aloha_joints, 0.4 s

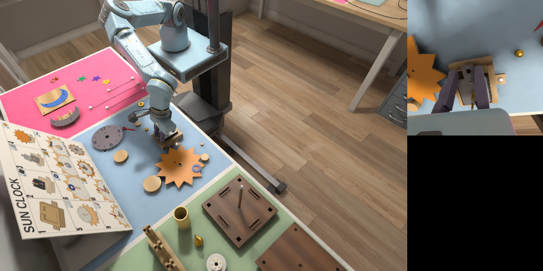R joints -23 64 58 80 126 -81 121, 494 484 844, 33 -1 -94, -2 -100 0, 28. Torso joints 461. Base. Camera 693 1044 1525, -36 -50 -79, -76 65 -6
[-0.408, 1.122, 1.018, 1.390, 2.194, -1.414, 2.111, 0.39, 0.461, 0.000, 0.000, 0.000]

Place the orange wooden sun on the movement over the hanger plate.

[-0.399, 1.083, 1.026, 1.394, 2.237, -1.432, 2.094, 0.50, 0.462, 0.000, 0.000, 0.000]
